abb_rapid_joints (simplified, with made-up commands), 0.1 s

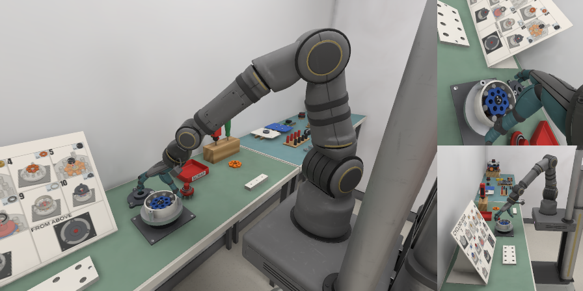R joints -66 11 -29 120 1 14 8, 406 279 93, 0 -1 -100, 86 52 0, 81, tips 13 -25 95, 18 103 95, 3 104 96. Torso joints 483. Base. Camera -71 489 453, 67 -63 -39, -68 -73 -1
MoveAbsJ [-66.1,11.2,-28.7,120.0,0.7,13.7,7.9], v10, fine, tool0;
g_MoveTo 80.6;
Set_thumb [12.9,-24.7,94.6];
Set_index [17.9,103.2,94.6];
Set_middle [3.4,104.3,95.8];
Set_torso [482.5];
Set_base [0.0,0.0,0.0];

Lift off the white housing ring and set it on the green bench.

MoveAbsJ [-64.5,13.1,-27.0,120.8,2.3,11.1,6.7], v80, fine, tool0;
Set_thumb [12.8,-24.0,95.0];
Set_index [17.9,100.8,97.1];
Set_middle [3.4,100.4,98.8];
Set_base [0.1,0.1,0.0];
